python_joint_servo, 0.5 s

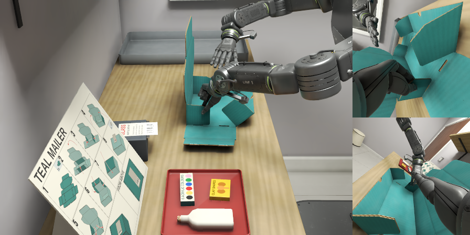R joints 62 55 -72 111 101 -41 -33, 476 -84 111, 7 30 -95, 26 91 31, 25, tips 46 87 62, 22 120 81, 3 129 86, -15 122 82, -33 100 76. L joints 81 47 -101 99 92 -29 -57, 559 110 56, 49 -3 -87, 5 100 -1, 0, tips 11 -33 104, 17 -44 106, 5 -43 104, -9 -36 47, -18 -36 42. Torso joints 680. Camera 569 1424 719, 5 -88 -46, -100 -5 -3
right.servo_j([1.078, 0.959, -1.250, 1.932, 1.760, -0.711, -0.582])
right.gripper.move(0.025)
right.move_thumb(0.046, 0.087, 0.062)
right.move_index(0.022, 0.120, 0.081)
right.move_middle(0.003, 0.129, 0.086)
right.move_ring(-0.015, 0.122, 0.082)
right.move_little(-0.033, 0.100, 0.076)
left.servo_j([1.419, 0.827, -1.756, 1.721, 1.607, -0.498, -1.002])
left.gripper.move(0.000)
left.move_thumb(0.011, -0.033, 0.104)
left.move_index(0.017, -0.044, 0.106)
left.move_middle(0.005, -0.043, 0.104)
left.move_ring(-0.009, -0.036, 0.047)
left.move_little(-0.018, -0.036, 0.042)
torso.move(0.680)

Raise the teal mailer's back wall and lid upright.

right.servo_j([0.722, 1.085, -1.091, 1.879, 2.184, -0.696, -1.223])
right.gripper.move(0.024)
right.move_index(0.022, 0.120, 0.082)
right.move_middle(0.003, 0.129, 0.085)
right.move_little(-0.033, 0.102, 0.073)
left.servo_j([1.415, 0.821, -1.756, 1.708, 1.614, -0.499, -1.011])
left.move_thumb(0.019, -0.054, 0.095)
left.move_index(0.016, -0.031, 0.101)
left.move_middle(0.005, -0.038, 0.102)
